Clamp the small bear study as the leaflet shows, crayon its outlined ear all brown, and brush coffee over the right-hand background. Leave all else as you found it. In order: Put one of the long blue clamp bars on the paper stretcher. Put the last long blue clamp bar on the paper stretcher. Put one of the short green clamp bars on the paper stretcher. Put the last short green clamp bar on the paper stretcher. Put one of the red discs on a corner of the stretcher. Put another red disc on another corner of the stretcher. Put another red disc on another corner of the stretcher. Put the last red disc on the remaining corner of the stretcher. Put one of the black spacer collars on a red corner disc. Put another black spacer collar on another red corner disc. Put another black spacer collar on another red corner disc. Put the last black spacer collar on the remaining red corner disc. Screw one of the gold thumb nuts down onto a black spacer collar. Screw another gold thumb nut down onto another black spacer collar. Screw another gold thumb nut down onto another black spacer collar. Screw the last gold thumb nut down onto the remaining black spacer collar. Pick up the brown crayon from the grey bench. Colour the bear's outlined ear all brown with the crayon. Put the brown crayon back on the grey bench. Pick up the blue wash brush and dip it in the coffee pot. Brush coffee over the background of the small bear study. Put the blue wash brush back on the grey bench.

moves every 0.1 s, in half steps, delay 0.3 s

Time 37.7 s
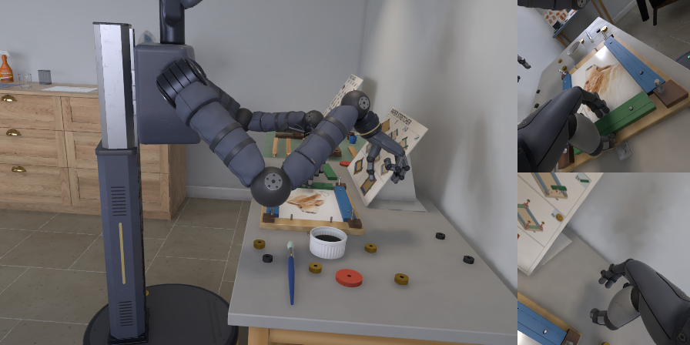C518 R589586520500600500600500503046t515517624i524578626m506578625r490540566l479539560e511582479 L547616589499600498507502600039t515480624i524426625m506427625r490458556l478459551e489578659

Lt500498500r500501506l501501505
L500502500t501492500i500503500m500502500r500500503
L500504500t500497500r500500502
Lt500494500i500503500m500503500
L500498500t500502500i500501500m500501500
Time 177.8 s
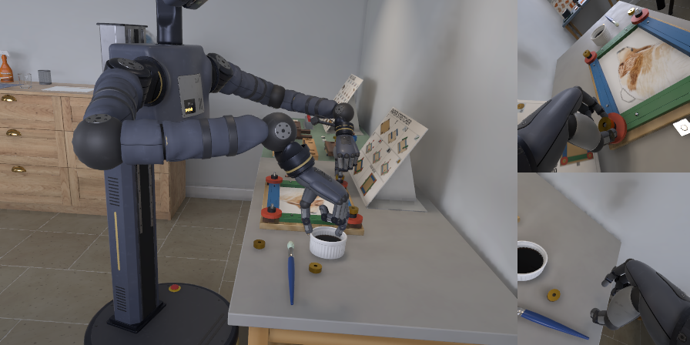C518 R537591444500600499600500492027t515517624i515576626m507543574r490540566l479539560e435546426 L574608587501600500500500600013t520473624i516436625m507455563r490457556l478458551e520555666

R500560542501456498500 L497440498500472500500i499490500m500502507r500502506l500501503
R501556533501466498500 L495438497500462500500t497505500i499493500m499501508r500501504l501502506
R501548522500478500500 L497446498499456502500i499498500m499500506l500501503
R500530512500488500500 L498454499499454502500m500500504r500500502l500500503
L499460497500454500500m500500503l500500502
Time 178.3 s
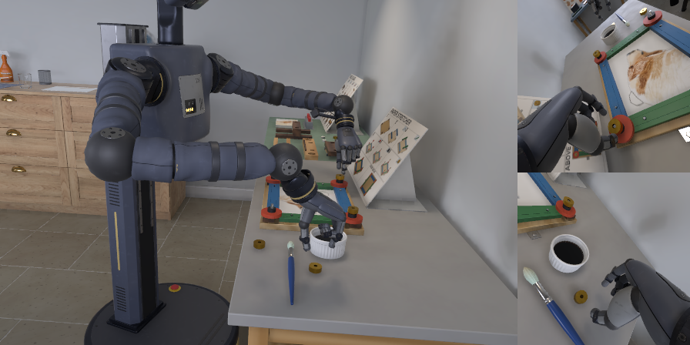C518 R538607457500600500594500535027t515517624i515576626m507543574r490540566l479539560e439552428 L575600587501600499489501599026t517482625i516426626m507456567r490458559l478460553e519551668

L498470496500462500500
L497478498500472500500r500500502l501500502
L498488499500486500500
Lr500500502
Ll500500501
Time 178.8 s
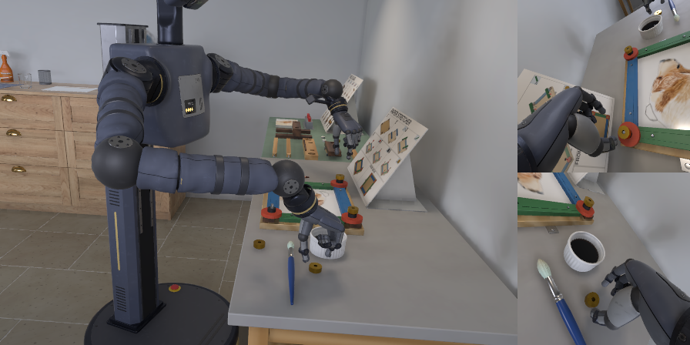C518 R538613460500600500590500545027t515517624i515576626m507543574r490540566l479539560e441555430 L574588587501600500451501587028t515483625i515423626m506457574r490459563l478461558e517546672

Lr500501501
L500500500r500501501
hold
hold
R498500499 L501500498
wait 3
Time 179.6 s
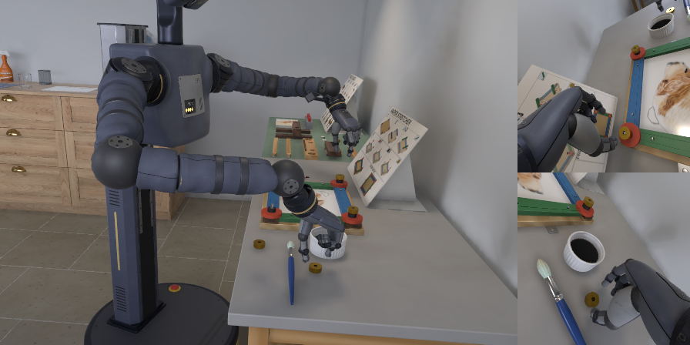C518 R538613460500600500590500544027t515517624i515576626m507543574r490540566l479539560e441555430 L574586586501600500446501584028t515483625i515423626m506457574r490460566l479461560e516545673

R500516500
R500532500
R500538500e507508504
R500532500
R500518500
R499506502
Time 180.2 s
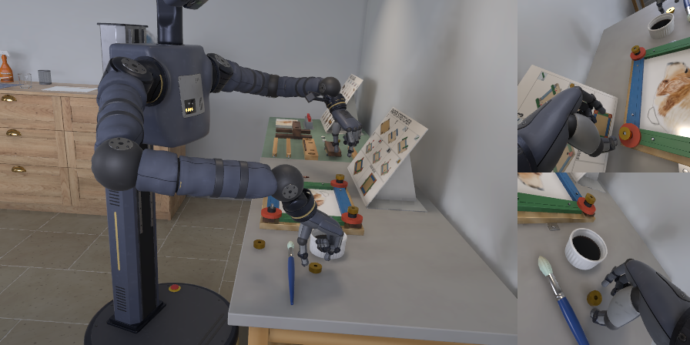C518 R538617460500600500590500544027t515517624i515576626m507543574r490540566l479539560e441557430 L574586586501600500446501584028t515483625i515423626m506457574r490460566l479461560e517545672

hold
hold
Rt500504500i500495499
Rt500505500i500494499
Ri500495500
Rt500504500i500497500
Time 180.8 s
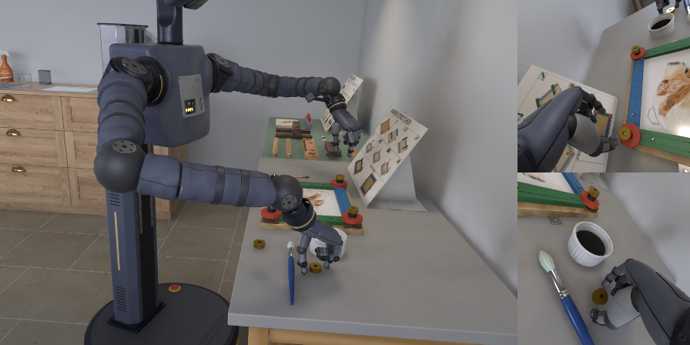C518 R538621460500600500590500544027t515517624i515576626m507543574r490540566l479539560e441557430 L574586586501600500446501584028t515483625i515423626m506457574r490460566l479461560e517545672

Rt500503500i500496500
Rt500503500i500496500
Rt500504500i500496500
Rt500504500i500496500
Rt500499500i500498500
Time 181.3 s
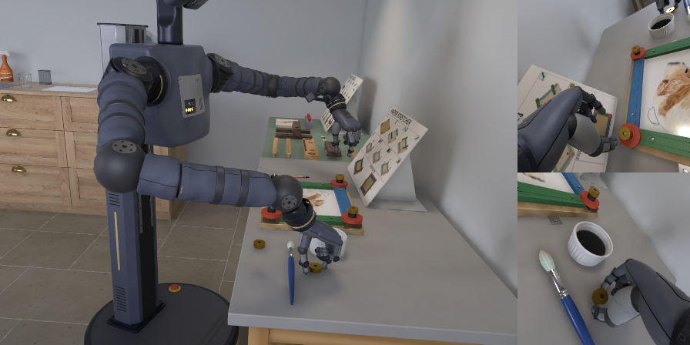C518 R538621460500600500590500544018t515523624i515570625m507543574r490540566l479539560e441557430 L574586586501600500446501584028t515483625i515423626m506457574r490460566l479461560e517545672

Rt500504499i500495499
Rt501510497i502490497m500500497r500500497l501500498
Rt501515496i502487496
R499494502t501514497m500500497r500500497l501500497
R496460511500498500500i501487497m500500497r500500497l501500497
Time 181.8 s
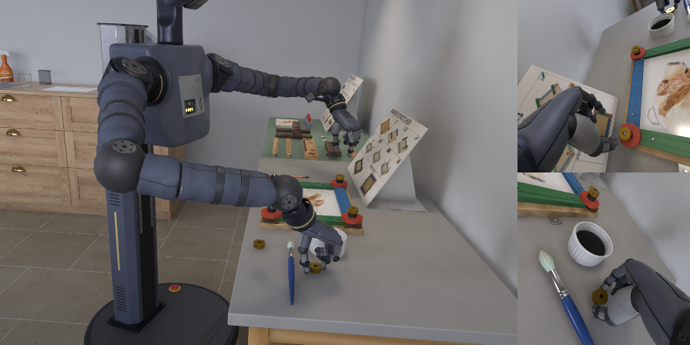C518 R538621460500600500590500544015t515525624i515566625m507543574r490540566l479539560e441557430 L574586586501600500446501584028t515483625i515423626m506457574r490460566l479461560e517545672

R491424527500494500500m500500497r500500497
R480414558500486500500m500500497r500500497l500500498
R467424590500478500500i502487496m500500497r500500497l500500498
R459442608500472500500
R455458618502470501500m500500497r500501498l500501498
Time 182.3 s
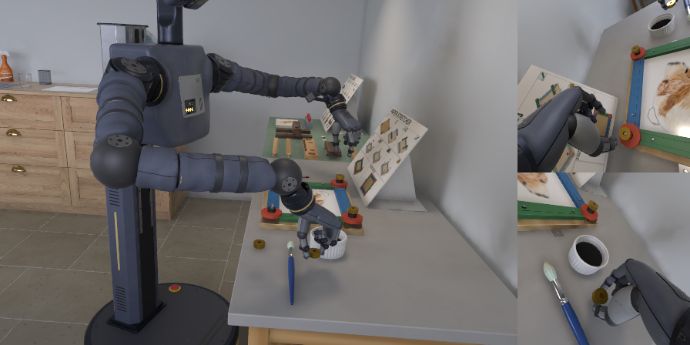C518 R536611464500600500588500547013t515526624i515565625m507544569r490540561l480539555e440555429 L574586586501600500446501584028t515483625i515423626m506457574r490460566l479461560e517545672

R454474624502468501500e528500507
R453486626500468500500e538502511
R453496626499468502500m500501498r499501499l500501499
R456506621501470503500
R465522593502476501500 L500500500
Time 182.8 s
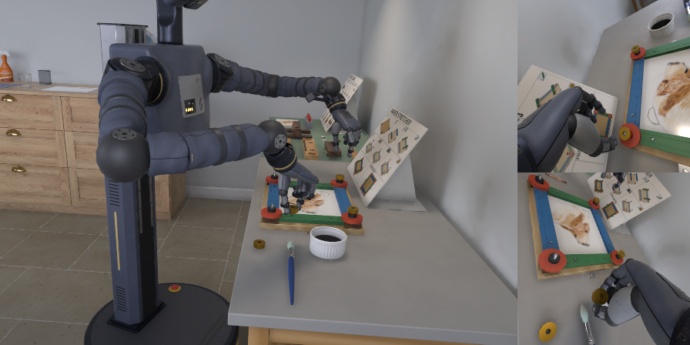C518 R525599494500600500572500569013t515526624i515565625m507544564r491541558l479540552e443552429 L574586586501600500446501584028t515483625i515423626m506457574r490460566l479461560e517545672

R476532565502484501500r500501499l500501499
R488522532
R494508510501498498500
hold
hold
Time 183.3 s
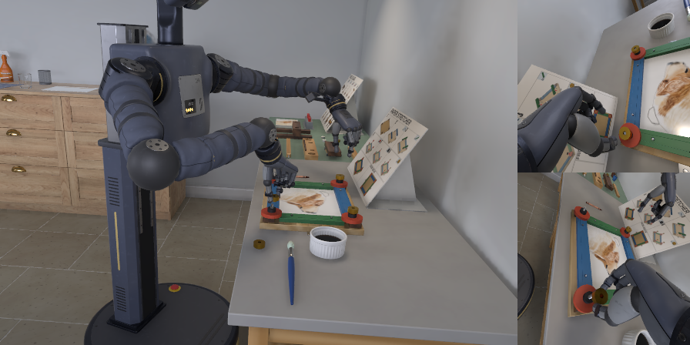C518 R515603519499600500556501583014t515526624i515565625m507545563r490542557l478541551e454557435 L574586586501600500446501584028t515483625i515423626m506457574r490460566l479461560e517545672

R500502500
R500506500
R500510500501498503500
R500512500
R500514500500500500500
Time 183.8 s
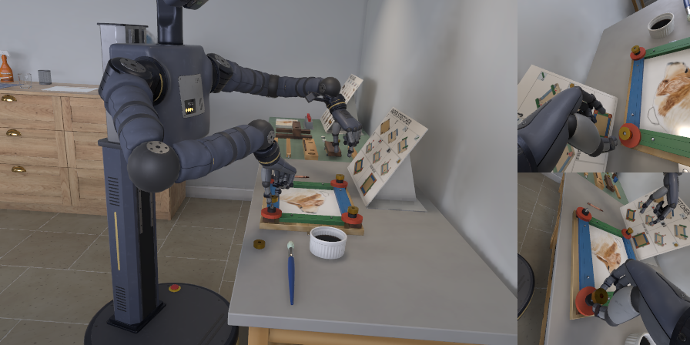C518 R515604520500600500556500583014t515526624i515565625m507545563r490542556l478542551e454558435 L574586586501600500446501584028t515483625i515423626m506457574r490460566l479461560e517545672

R500514500
hold
hold
hold
R497500493t501507499i501494499
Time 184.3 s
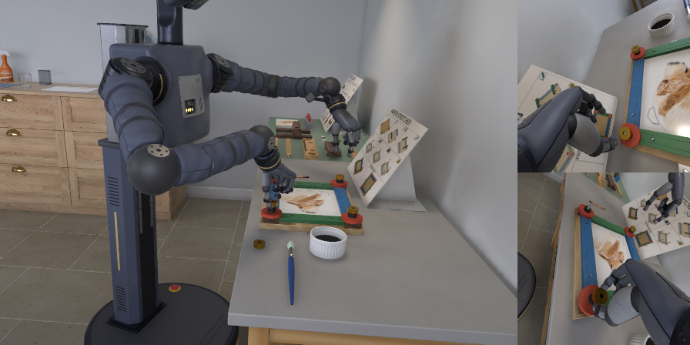C518 R515607520500600500555500583014t515526624i515565625m507545563r490542556l478542551e454560436 L574586586501600500446501584028t515483625i515423626m506457574r490460566l479461560e517545672

R494498487t500501500i500499500
R497498482t500498500i500501500
R500500477t500495500i500500499
R503502467t500494500i501499499
R502502462t500493500i501501499m500499503r500499502l500499501
R491500464i501500499m500499506r500497503l501497503
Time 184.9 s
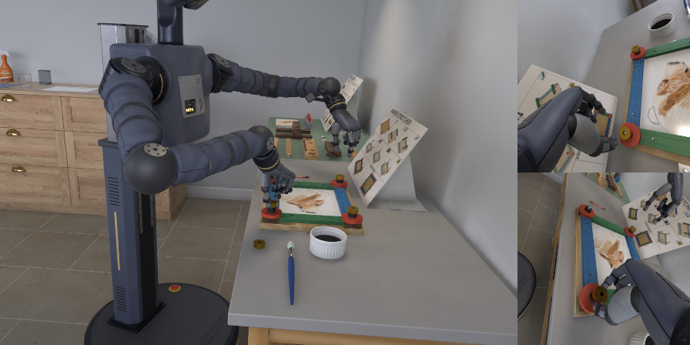C518 R514607518500600500555500583015t515527624i514571626m507545563r490542556l478542551e452559435 L574586587501600500446501584028t515483625i515423626m506457574r490460566l479461560e517545672

R478500475r500499506l501498505
R469500489m499500506r500499504l500499503
R464500502i502495500m499500506r500500503l500500502
R463500520i503494500r500500502l500500502
R465502535r500500502
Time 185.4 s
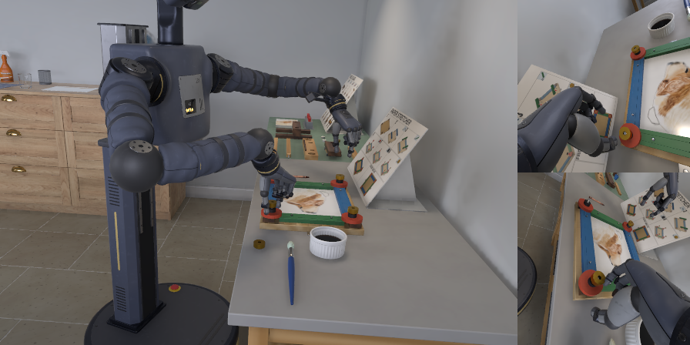C518 R513607510500600500556500583027t515519624i514579625m507544568r490540560l479539554e446557432 L575586586501600500446501584028t515483625i515423626m506457574r490460566l479461560e517545672

R481502540r500500502
R500504535i500508501r500500502l501500502
R519502523i499509501r500500502
R531502511i499510501
R534500497i498509501l500500501
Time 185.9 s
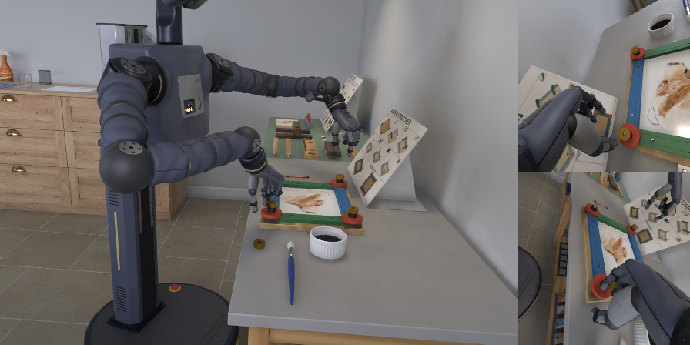C518 R506607514500600500556500583022t515518624i517567624m506543574r490540564l478539557e444558432 L574586586501600500446501584028t515483625i515423626m506457574r490460566l479461560e517545672

R538500483i498508501
R528500472
R515500467i498498500
R497500470i499496500
R484500476i499494500
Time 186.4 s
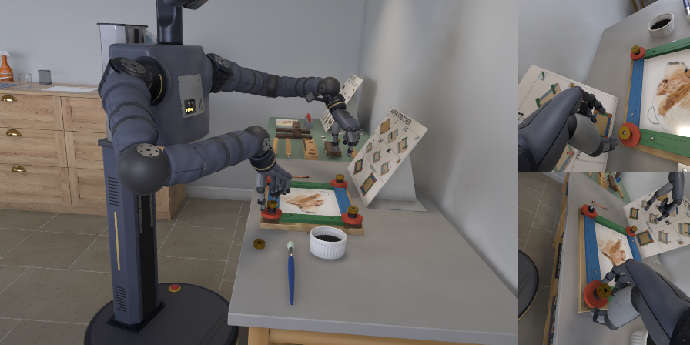C518 R512607517500600500555500584028t515518624i516580626m506544574r490540566l479539559e450559434 L574586587501600500446501584028t515483625i515423626m506457574r490460566l479461560e517545672

R474500489i500495500e475488487
R467502501i502493499
R463502515i502492499
R461502530i503493499
R473502542i502500501m500500501
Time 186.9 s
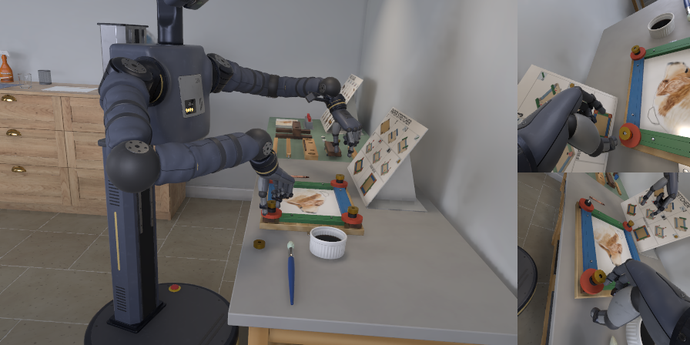C518 R513607510500600500556500583029t515518624i513581626m506544574r490540566l479539559e445557431 L575586586501600500446501584028t515483625i515423626m506457574r490460566l479461560e517545672

R495502539i501505502
R516502528i500507502
R527502516i499509501
R534502502i498510501
R538500488i498510501
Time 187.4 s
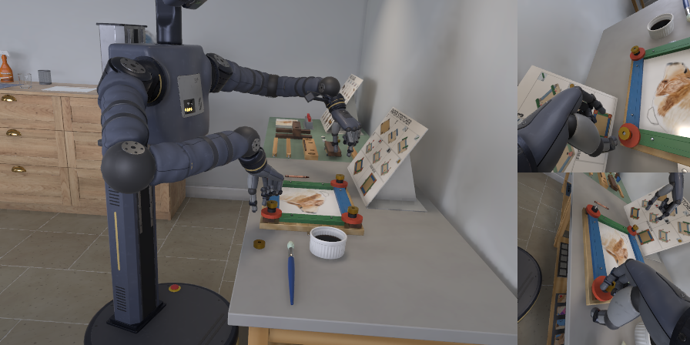C518 R506607515500600500556500583022t515518624i517568625m506543574r490540566l479539559e445558432 L574586586501600500446501584028t515483625i515423626m506457574r490460566l479461560e517545672

R535500472i498505500
R521502468i498499499
R503500467i498496499
R488498474i498496499
R476500486i500494500
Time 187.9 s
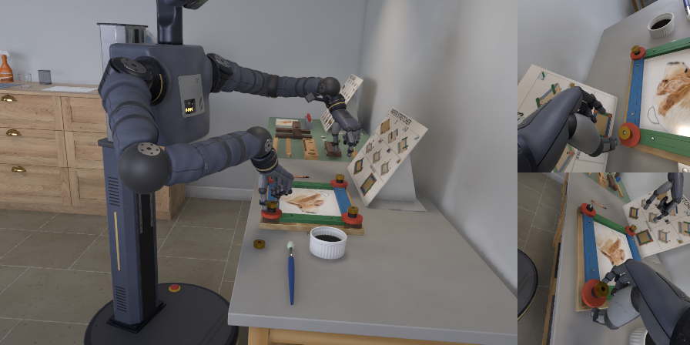C518 R514607516499600500555500584029t515518624i516582626m506543574r490540566l479539559e450559434 L574586587501600500446501584028t515483625i515423626m506457574r490460566l479461560e517545672

R469502498i501494500
R465502512i501493500
R462502529i502493500
R469502540
R491502539i500506501
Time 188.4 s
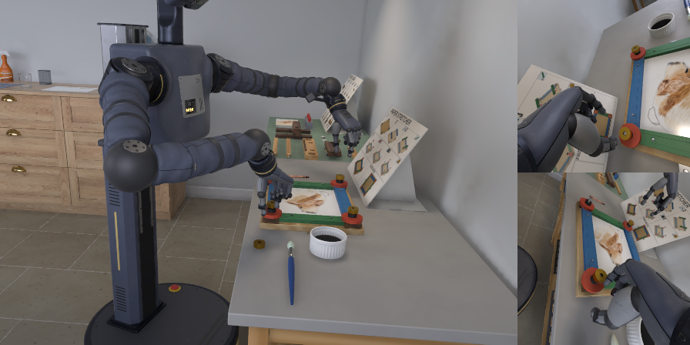C518 R512607509501600500556500583028t515518624i513579625m506543574r490540566l479539559e444557431 L575587586501600500446501584028t515483625i515423626m506457574r490460566l479461560e517545672

R512502530i500507501
R525502520i500509501
R535502504i499511501
R537500492i498511501
R538500476i498509501e510488499
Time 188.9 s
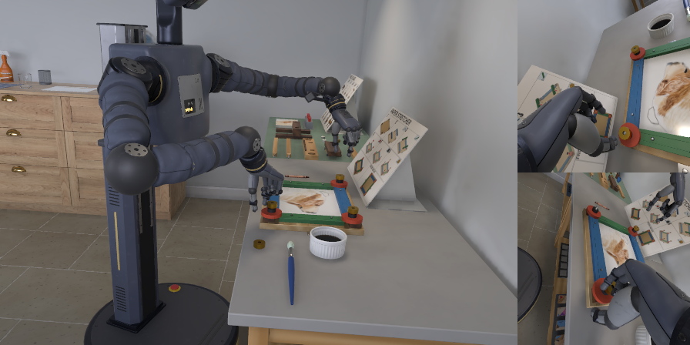C518 R507607516500600500555500583022t515518624i516568624m506543574r490540566l479539559e446559433 L574586586501600500446501584028t515483625i515423626m506457574r490460566l479461560e517545672

R526502469i498501500
R508502467i498497500
R492498474i498496500
R478498482i499494500
R471500494i501494500
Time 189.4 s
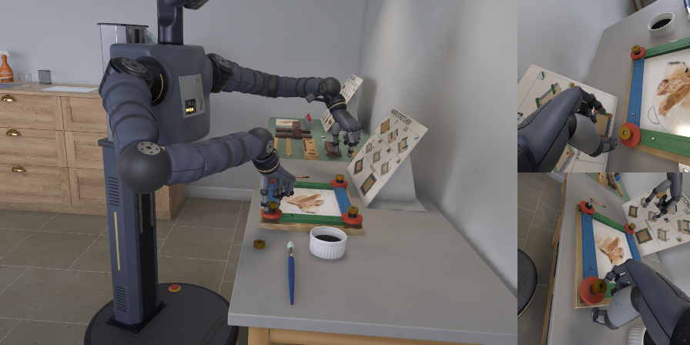C518 R515608514499600500555500583029t515518624i515582626m506543574r490540566l479539559e450558433 L575587586501600500446501584028t515483625i515423626m506457574r490460566l479461560e517545672

R465502507i502491500
R462498521i502491499
R463486534501490503500i502493499
R485472537500484500500i501502500
R527478544500480500500i501503501
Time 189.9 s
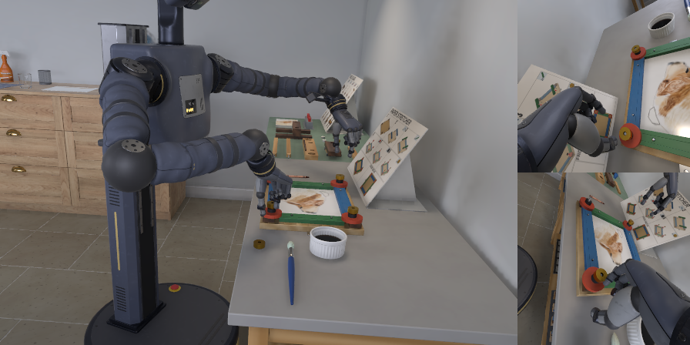C518 R512607509501600500557500582028t515518624i513579626m506543574r490540566l479539559e444557431 L575587586501600500446501584028t515483625i515423626m506457574r490460566l479461560e517545672

R556494547501482503500i500503500
R543518530501500503500i499503500
R518532506500520500500
R500524496501520498500
hold
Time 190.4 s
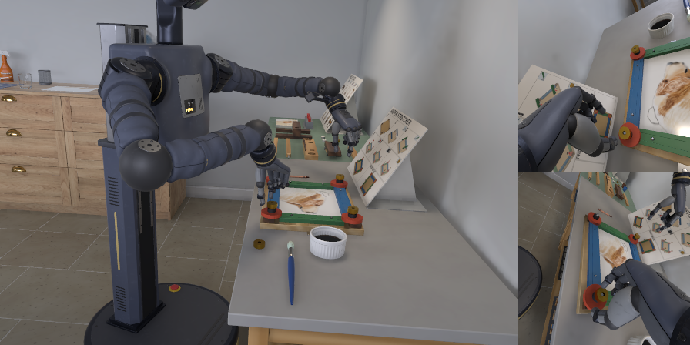C518 R513603519500600500546500589024t515518624i516573625m506543574r490540566l479539559e454558435 L574586586501600500446501584028t515483625i515423626m506457574r490460566l479461560e517545672

hold
hold
hold
hold
R495498492
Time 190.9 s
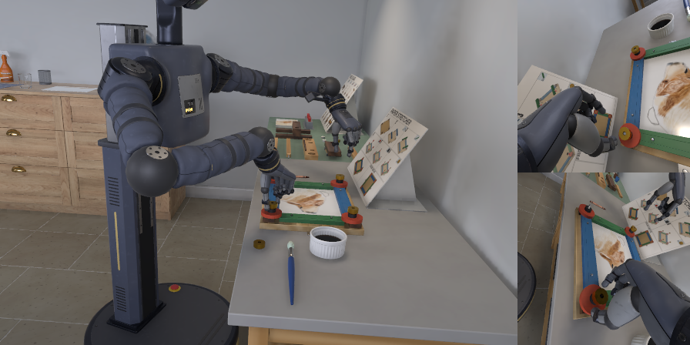C518 R515608520500600501555500583025t515518624i515575625m506543574r490540566l479539559e454561436 L574586586501600500446501584028t515483625i515423626m506457574r490460566l479461560e517545672

R494498487
R499498483
R502500480
R504500474
R501500468
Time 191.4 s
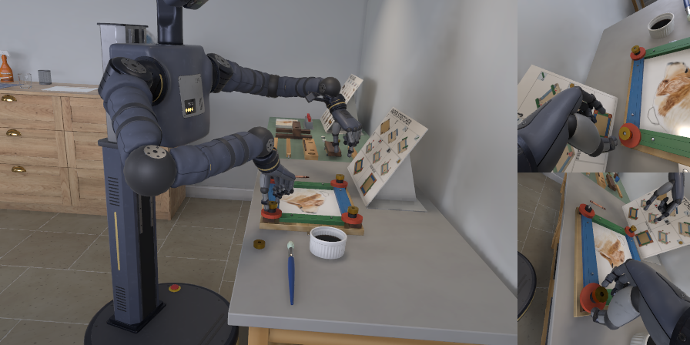C518 R514608518500600501555500583025t515518624i515575625m506543574r490540566l479539559e452560435 L574586586501600500446501584028t515483625i515423626m506457574r490460566l479461560e517545672

R493500468i501497500
R484502476e478484487
R475502487i501494500e477488488
R469500498
R465502512i502493500
